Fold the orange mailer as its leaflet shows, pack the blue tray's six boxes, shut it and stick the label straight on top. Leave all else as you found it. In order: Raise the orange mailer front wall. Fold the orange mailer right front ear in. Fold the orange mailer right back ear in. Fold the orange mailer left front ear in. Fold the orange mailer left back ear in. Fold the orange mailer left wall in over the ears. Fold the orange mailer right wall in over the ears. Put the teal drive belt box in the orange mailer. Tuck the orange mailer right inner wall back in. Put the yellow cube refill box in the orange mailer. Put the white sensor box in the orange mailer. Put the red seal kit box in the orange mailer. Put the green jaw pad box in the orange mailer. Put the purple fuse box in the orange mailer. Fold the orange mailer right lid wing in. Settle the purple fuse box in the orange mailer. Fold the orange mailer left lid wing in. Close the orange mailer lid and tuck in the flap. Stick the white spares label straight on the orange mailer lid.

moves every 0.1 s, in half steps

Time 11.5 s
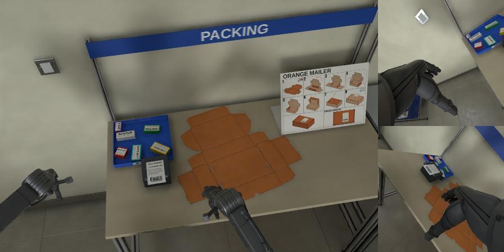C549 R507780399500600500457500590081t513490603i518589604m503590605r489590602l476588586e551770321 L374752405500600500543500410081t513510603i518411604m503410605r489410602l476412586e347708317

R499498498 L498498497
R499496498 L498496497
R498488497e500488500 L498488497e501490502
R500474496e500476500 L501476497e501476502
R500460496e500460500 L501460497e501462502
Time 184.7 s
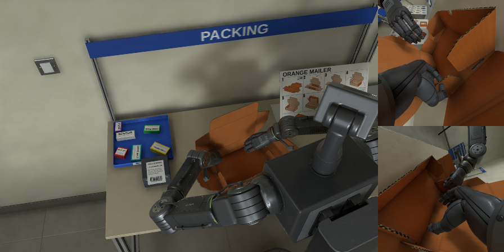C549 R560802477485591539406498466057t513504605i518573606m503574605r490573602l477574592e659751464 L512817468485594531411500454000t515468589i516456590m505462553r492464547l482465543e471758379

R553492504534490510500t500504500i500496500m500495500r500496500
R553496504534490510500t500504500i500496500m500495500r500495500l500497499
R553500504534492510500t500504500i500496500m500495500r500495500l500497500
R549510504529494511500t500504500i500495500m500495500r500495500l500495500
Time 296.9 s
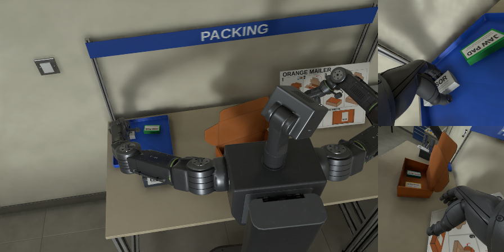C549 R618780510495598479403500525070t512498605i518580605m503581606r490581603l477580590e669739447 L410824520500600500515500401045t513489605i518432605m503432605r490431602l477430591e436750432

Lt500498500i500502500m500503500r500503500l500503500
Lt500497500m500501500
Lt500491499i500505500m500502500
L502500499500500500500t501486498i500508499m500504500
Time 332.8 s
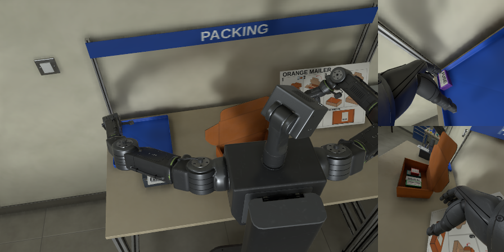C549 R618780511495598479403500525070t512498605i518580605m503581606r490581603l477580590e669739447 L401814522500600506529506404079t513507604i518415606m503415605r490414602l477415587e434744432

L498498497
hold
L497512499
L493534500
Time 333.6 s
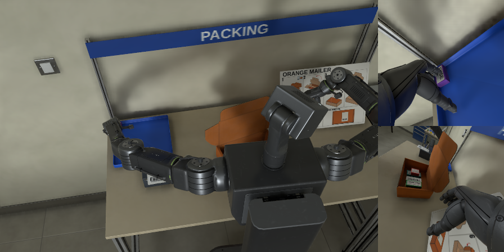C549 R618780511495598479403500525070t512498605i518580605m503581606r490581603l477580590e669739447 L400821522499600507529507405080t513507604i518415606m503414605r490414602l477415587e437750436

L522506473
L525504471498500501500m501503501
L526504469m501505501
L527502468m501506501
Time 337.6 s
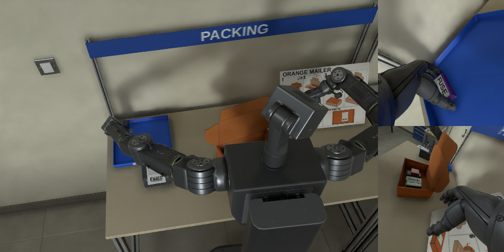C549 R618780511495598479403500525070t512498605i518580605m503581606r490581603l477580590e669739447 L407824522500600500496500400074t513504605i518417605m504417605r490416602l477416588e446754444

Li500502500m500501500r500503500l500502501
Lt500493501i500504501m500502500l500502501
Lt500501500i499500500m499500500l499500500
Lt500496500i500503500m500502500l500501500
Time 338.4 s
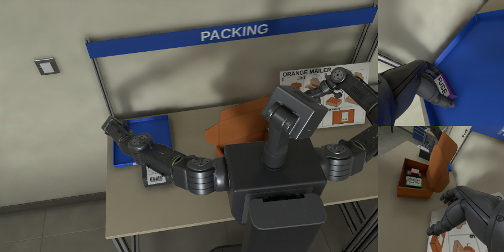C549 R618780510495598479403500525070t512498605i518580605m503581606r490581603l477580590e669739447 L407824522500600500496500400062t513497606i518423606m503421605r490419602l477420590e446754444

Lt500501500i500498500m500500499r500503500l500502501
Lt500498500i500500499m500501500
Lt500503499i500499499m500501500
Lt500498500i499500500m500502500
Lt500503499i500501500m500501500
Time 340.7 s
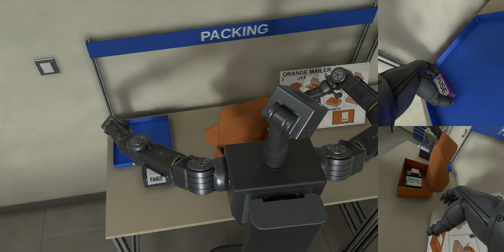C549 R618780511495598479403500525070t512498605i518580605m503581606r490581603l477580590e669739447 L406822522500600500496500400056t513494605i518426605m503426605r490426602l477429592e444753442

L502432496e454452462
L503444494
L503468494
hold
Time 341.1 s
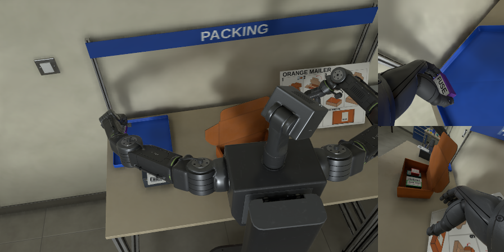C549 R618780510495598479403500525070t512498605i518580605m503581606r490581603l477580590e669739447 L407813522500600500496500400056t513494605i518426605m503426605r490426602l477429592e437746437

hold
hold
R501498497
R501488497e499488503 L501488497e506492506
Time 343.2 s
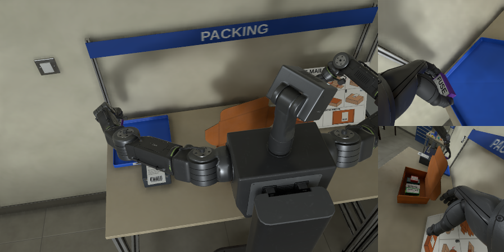C549 R617763512496598479402501520070t512498605i518580605m503581606r490581603l477580590e672722449 L405798514501600500500500400056t513494605i518426605m503426605r490426602l477429592e440729430

B482450554
B480446558
R501500502 B481447556
B483454549
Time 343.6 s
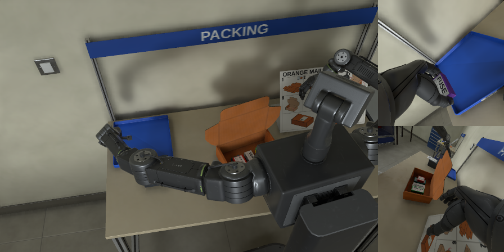C549 R620763514499598479400500504070t512498605i518580605m503581606r490581603l477580590e682722462 L411796482500600500516500401056t513494605i518426605m503426605r490426602l477429592e457730406

B487466537
B492480522
R493496495502500499500
hold
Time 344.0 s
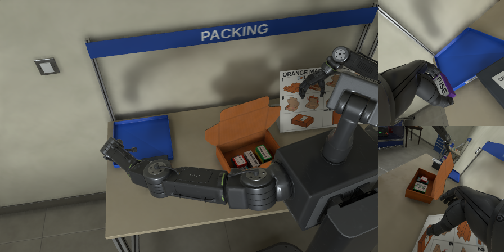C549 R620764517500598479400500497070t512498605i518580605m503581606r490581603l477580590e686722469 L414796469500600500524500403056t513494605i518426605m503426605r490426602l477429592e466730396

hold
hold
hold
hold
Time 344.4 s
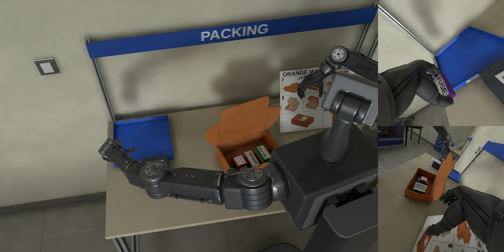C549 R619763516501598479400500497070t512498605i518580605m503581606r490581603l477580590e686722469 L413797469500600500523500403056t513494605i518426605m503426605r490426602l477429592e466730396

hold
hold
hold
hold
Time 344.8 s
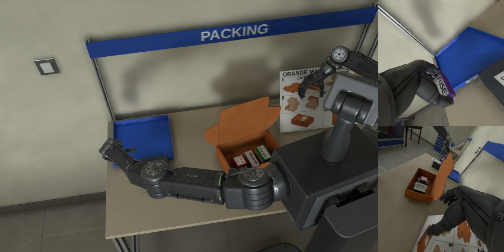C549 R620763516501598479400500497070t512498605i518580605m503581606r490581603l477580590e686722469 L413797469500600500523500403056t513494605i518426605m503426605r490426602l477429592e466730396

hold
hold
L551508505500498500500
L602520512500496500500
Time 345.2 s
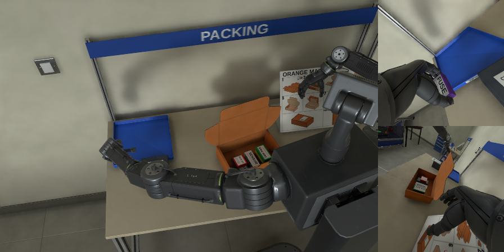C549 R620763516501598479400500497070t512498605i518580605m503581606r490581603l477580590e686722469 L415797470500600500524500403056t513494605i518426605m503426605r490426602l477429592e465729394

L646522516500496500500
L661512515502496499500
L667504516
L665500513501496497500
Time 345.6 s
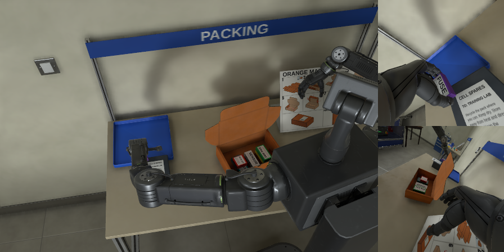C549 R620763516501598479400500497070t512498605i518580605m503581606r490581603l477580590e686722469 L441800473499600500526500404056t513494605i518426605m503426605r490426602l477429592e462724385

L652498483
L636498444500496500500
L618498405502496499500
L609498393502494499500t501486499i499507500e498488425
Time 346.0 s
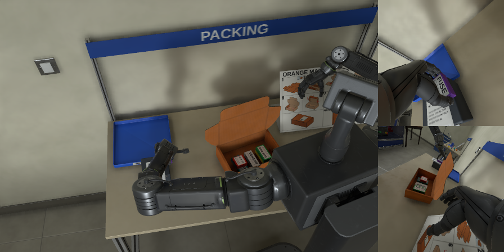C549 R620764517501598479400500497070t512498605i518580605m503581606r490581603l477580590e686722469 L466800466499600500529500404056t513494605i518426605m503426605r490426602l477429592e461723376

L618498424
L635498474499496498500
L650500519497496499500
L655500539497494499500
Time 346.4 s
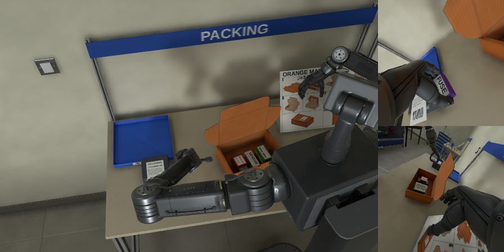C549 R620763516501598479400500497070t512498605i518580605m503581606r490581603l477580590e686722469 L488800458500600500532501405055t513494605i517426605m503426605r490426602l477429592e462725375

L656498545e525552618
L655496544501496497500e537550627
L654498542
L654498542
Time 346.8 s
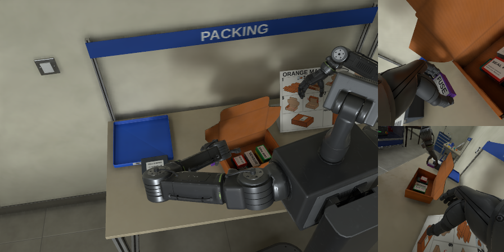C549 R620763516501598479400500497070t512498605i518580605m503581606r490581603l477580590e686722469 L516800466500600500534500406055t513494605i517426605m503426605r490426602l477429592e467734396

L655498544500500500500e583538642
L658500544t499486499i500507500e597486666
L653506545e615448674
L643518542e628440655
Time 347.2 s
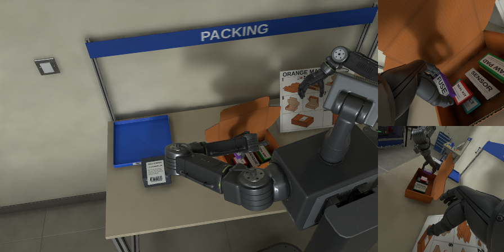C549 R620763516501598479400500497070t512498605i518580605m503581606r490581603l477580590e686722469 L543801474500600500535500406055t513494605i517426605m503426605r490426602l477429592e484736424

L608558530e620468610
L565598516e593516559
L525600504e555544519
L505572497e525550495
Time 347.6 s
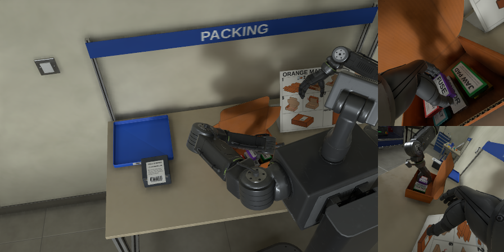C549 R620764517500598479400500497070t512498605i518580605m503581606r490581603l477580590e686722469 L558814479500600500535500406055t513494605i517426605m503426605r490426602l477429592e501735438

L498534497
L498512497
hold
hold
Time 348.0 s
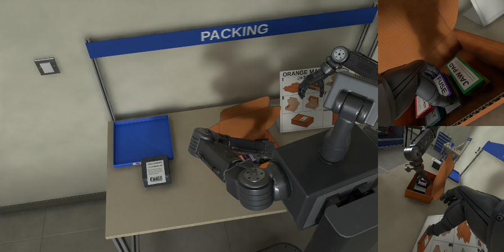C549 R620763516500598479400500497070t512498605i518580605m503581606r490581603l477580590e686722469 L558819478500600500534500406055t513494605i517426605m503426605r490426602l477429592e502739437

hold
hold
hold
L498500497
L495500496
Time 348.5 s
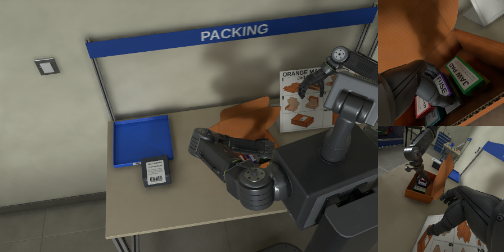C549 R620763516500598479400500497070t512498605i518580605m503581606r490581603l477580590e686722469 L558819478500600500534500406055t513494605i517426605m503426605r490426602l477429592e502739437

hold
hold
hold
R461526516500512500500 L498502497
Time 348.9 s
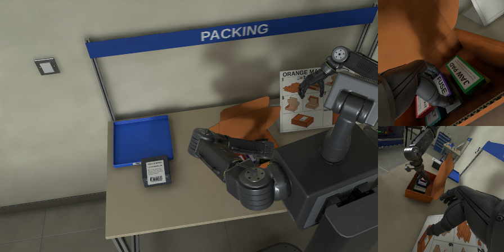C549 R620764517500598479400500497070t512498605i518580605m503581606r490581603l477580590e686722469 L558819478500600500534500406055t513494605i517426605m503426605r490426602l477429592e502739436

R422556536500522500500 L499506498t500476497i500513499m501507499r501503500
R392578549500530500500 Lt500472496i500515499m501508499r501504500
R384580547502532499500 L497506499t500472495i500516499m500510499l500501500
R377570528502532499500 Lt500474496i500514499m500509499l500502500
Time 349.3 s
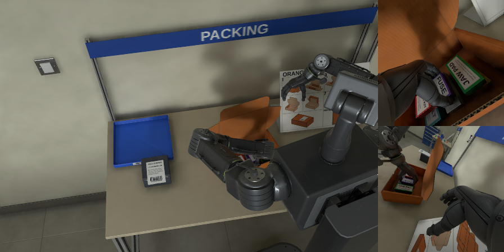C549 R602777525497598478401501514070t512498605i518580605m503581606r490581603l477580590e675728475 L558819478500600500534500406055t512494605i517427605m503427605r490427602l477430592e502739436

R372556503503528501500 Lt500476497i500513500r500503500
R368542475503520501500e435524524 Lt500478498i500511500m500507500
R373530456e440516521 Lt500481498i500510500m500506500r500502500
R412516456 Lt500482499i500509500
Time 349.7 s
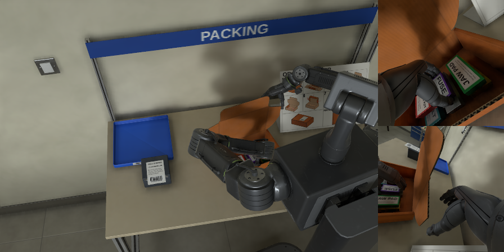C549 R580784521495598479403501525070t512498605i518580605m503581606r490581603l477580590e663733480 L558819478500600500534500406055t512495605i517427605m503427605r490427602l477431592e502739436

R459506461501502502500
R502502460493510504500
R521504448483518507500 Lt500478498i500510500
R520506451477524509500 Lt500477497i500511499m500507499
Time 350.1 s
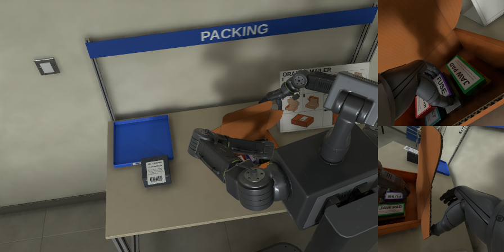C549 R579785514491596475405500532069t511499605i518580605m503581606r490581603l477580590e666734479 L558819478500600500534500406055t512495605i517427605m503427605r490427602l477431592e502739436

R512506458476522510500t502499500 Lt501476497
R504506467477520509500
R502504471477520509500t505498500 Lt501479498i500510500
R498502476478522510500t506498500 Lt501481499i500509500m500506500
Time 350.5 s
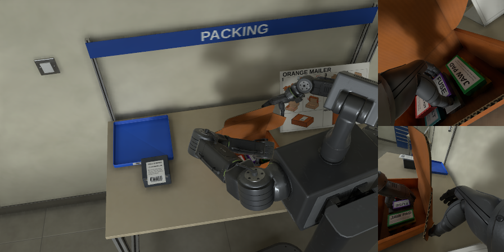C549 R580786508482591463410500544069t509499605i518580605m503581606r490581603l477580590e671735476 L558819478500600500534500406055t512495605i517427605m503427605r490427602l477431592e502739436

R492502479477522511500t507498500 Lt501483499i500508500m500505500
R489500481476522514500t508498500
R487500482474524515500t505501500i500498500m500498500r500498500l500499500 Lt501482499
R486500485475526517500t503505501m500499500 Lt501481499r499502500
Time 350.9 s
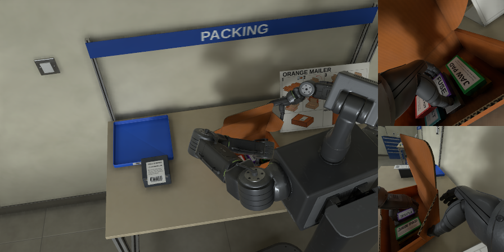C549 R578786505469583454417500556069t511498604i518579605m503580606r490580603l477578590e673737474 L558819478500600500534500406055t512495605i517427605m503427605r490427602l477431592e502739436

R485500486474528520500t502517501i499492501m500496500r500496500l500498501
R486500487474528520500t503531498i499485500m500492499l499500500
R484500488475528521500t503534496i499483500m500490499r500495500l499499501e509514488
R486502492479524519500t504533491i500482498m500489499r500494500l500497501 Lt501480498i500509500m501506499
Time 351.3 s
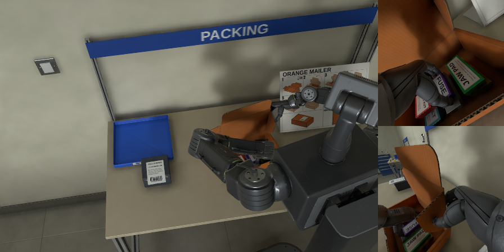C549 R575786503451570448427500569033t511524604i517567606m503571605r490575603l477576592e675740471 L558819478500600500534500406055t512495605i517427605m503427605r489427602l477431592e502739436

R485502495482520517500t502486500i501503499m500499500l500498500 Lt501479498i500510500
R486500496486516515500t502475501m500502501
R487500498487514514500t502478502i501502500m500497501r500494500l500493500 Lt501480498m500506500r501502500
R488500500489514513500t502486499i500501500m500499500r500498500l500498500
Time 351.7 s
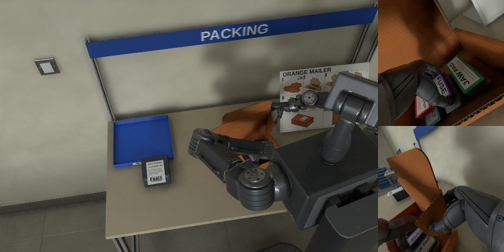C549 R573786503439560448435500576051t512505604i518569605m503568605r490569603l477570592e676742469 L558819478500600500534500406055t512495605i517427605m504427605r490427602l477431592e502739436

R488500500489514513500t502495500i500497500m500498500r500498500l500498500
R488500500489514513500t501507500r500495500l500496500
R487500498489514513500t501513501i500497500m500498500
R488500500491512512500t502512500
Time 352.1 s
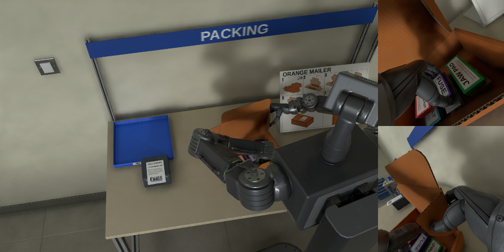C549 R571785503431551449441500581045t512509605i518566605m503567605r490564603l477566592e676746467 L558819478500600500534500406055t512495605i517427605m503427605r490427602l477431592e502739436

R491500501t501509500i500497500m500498500r500498500l500497500 Lt501481499i500509500r500502500
R495500503496506505500t501508499i500496499m500497499r500497500l500496500
R495500503498506504500t500507499i500496499m500496499r500496500l500496500
R493500504498506504500i500496500m500496500r500496500l500497500
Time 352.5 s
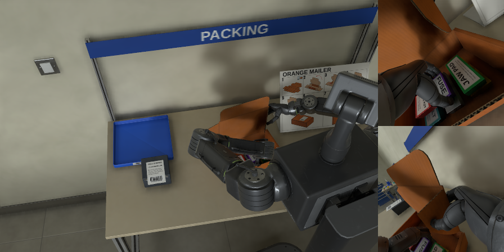C549 R570785504427548451444500583036t513515604i518564605m503563604r490560603l477562592e676747466 L558819478500600500534500406055t513495605i517427605m503427605r490427602l477431592e502739436

R495500503499506503500t500506499i500496500l500498500 Lt502478498i500511500
R495500503499504503500i500495500m500498500r500497500l500498500 Lm500507499
R497500502499504503500t500506500m500498500l500497500 Lt502477497
R495498503498506504500t499506500i500496500m500498500r500497499
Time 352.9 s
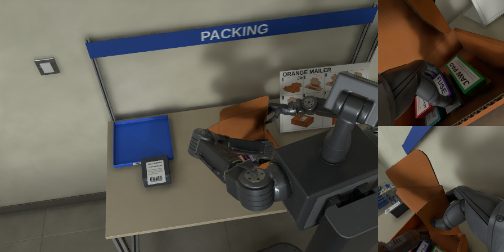C549 R570785505425546453447500585032t513516604i518561605m503560605r490558603l477559592e675748466 L558819478500600500534500406055t513494605i517427605m503427605r490427602l477431592e502739436

R495498503498506504500t499507500m500498500l500498500 Lr500503500
R495498503498506504500t499508499i500496500m500497500r500497500l500498500 Lt501478498
R495500503498504504500t500508499i500495499m500497500r500499500l500498500 Lt501480498
R496500505498504504500t500509498i500494499m500496500l500497500 Lt501481499i500510500m500506500r500502500
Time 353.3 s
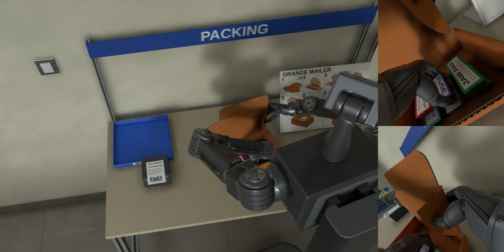C549 R569785506422543454449500586027t513519604i517559605m503558605r490556602l477556592e675749466 L558819478500600500534500406055t513494605i517427605m503427605r490427602l477431592e502739436

R498500504498506504500t500511498i500494499r500498499 Lt501482499
R498498504499506503500t500511498i500493499m500497499l500498500 Li500509500
R498498504499506503500t501511498i500493499m500496499l500498500 Lt501479498i500510500
Rt501511497i500492498m500495499l500497500 Lt501477497i500511499m500507499
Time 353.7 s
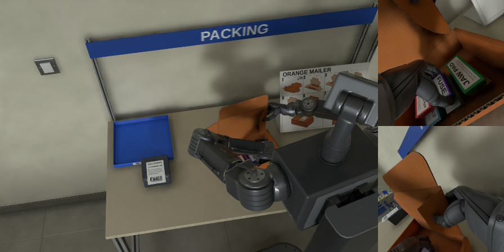C549 R569785507420541456452500588017t513525604i517555605m503554604r490554601l477553592e675750465 L558819478500600500534500406055t513495605i517427605m503427605r490427602l477431592e502739436

Rt501512497i500491498m500495499 Lr500503500
Rt501512497i500491498m500495499l500498500
Rt501512497i500491498m500495499l500498500 Lt501480498i500510500
Rt501512496i499490497m500495499r500499500l500497500 Lt501483499i500508500m500505500r500502500
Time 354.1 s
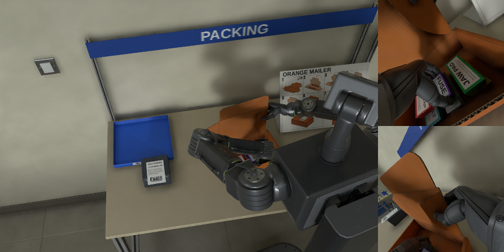C549 R568785507420541457453500588006t513531603i518550605m503550604r490554601l477550592e675751465 L558819478500600500534500406055t513495604i517427605m503427605r490427602l477431592e502739436

Rt501512496i499490497m500494499l500497500 Lt501486499i500507500
Rt501512495i499490496m500494498l500497500 Lt500487500i500506500m500504500r500501500
Rt501513495i500489496r500499500 Lt500488500
Rt501515494i500489496m501494498l500498500
Rt501516494i500488496r500499500 Lt501483499i500508500m500505500
Rt502518492i499487495m501493497r500498500l500498500 Lt501479498i500510500m500506499r500502500
Rt502520491i499486494m500492496 Lt501478498
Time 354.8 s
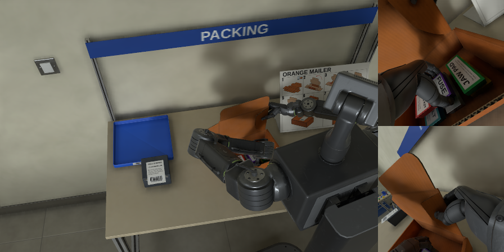C549 R568785507420541457453500588002t513533603i517548605m504547605r490551601l476545592e675751465 L558819478500600500534500406055t513495605i518427605m503427605r490427602l477431592e502739436

Rt501517493i499487495m500492497l500498500 Lt501479498
R503498498t501512496i500491497m500495498 Lt500481499i500509500
R504498500t500504498i500497499m501498499l500501500
R507498500t500501500i501500500m501500500l500501500 Lt500483499
R522498506t500500499i500501500m500501500r500502500l500502500 Lt500482499
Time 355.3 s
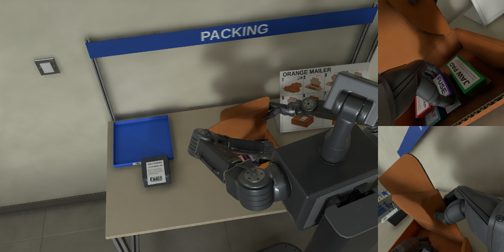C549 R569785507420541457453500588004t513531603i517548605m504548605r490551601l476545592e675751465 L558819478500600500534500406055t513495605i518427605m503427605r490427602l477431592e502739436

R541498511t500501499i500499499m500500499r500501500l500501500 Lt500485499i500507500m500505500
R552500514t500501499i499500499m500500499r500502500l500501500 L500502496t500495500i500502500m500502500r500501500
R553500515t500500499i500501499m500501499r500503500l500503500 Lt500501500i500499500m500499500r500499500
R552500514t500493500i500508500m500509500r500509500l500508500 L498500497t500501500i500499500m500499500r500498500l500498500
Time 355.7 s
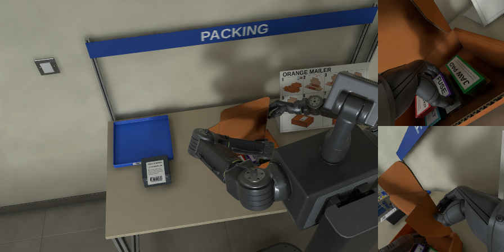C549 R577785510420541457453500588007t513530603i517550605m504549604r490553601l476547592e679751462 L558819478500600500534500406057t513496605i518426605m503426605r490426602l477431592e502739436

R552498509t500491501i500509500r500507501l500511500 L498498497r500499500l500499500
R554498494r500504501l499510500e530490480 L498494497m500499500r500499500l500498500
R558498480t500496501i500503500m500503500l501508500e538484473 Lt500504500i500496500m500496500r500496500l500496500
R558498468e542482469 Li500495500
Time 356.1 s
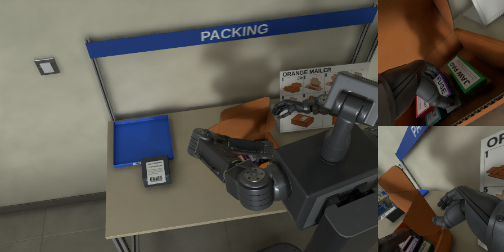C549 R587785510420541457453500588025t513521604i517559605m504558605r490560602l476559592e684749458 L558819478500600500534500406061t513497605i518424605m503424605r490424602l477428592e501739436

R558498464e543482466 L501488497i500497500m500498500r500498500
R557498462e542482464 L502446492i500499500m500499500r500499500l500494498e493462511
R552500463502496499500r500499500l500499500e537484464 L496400486r500499500e486406524
R528502456514486487500 L470380476501510497500e465360516
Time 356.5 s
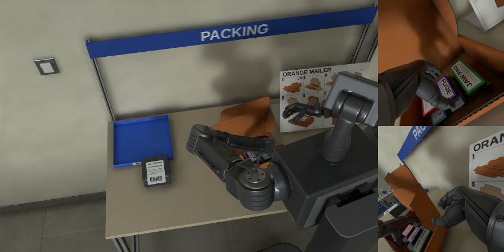C549 R597785504420542457453500588026t513520604i517559605m504559605r490559602l477561592e692745451 L558811477501600500534500406067t513500605i518421605m503422605r490421602l477422590e500732438

R500506449526476473500i501499500m500499500 L437390467498520497500m500499500r500499500l500498499e432362482
R478506443536468463500t500505499 L403418461496534493500e392388434
R470506441541466460500t500501500 L383444457497546490500t500501500i500499500r500499500e364438382
R467506440543464459500t500504499i500499500 L373458456497554488500l499498499e357470343
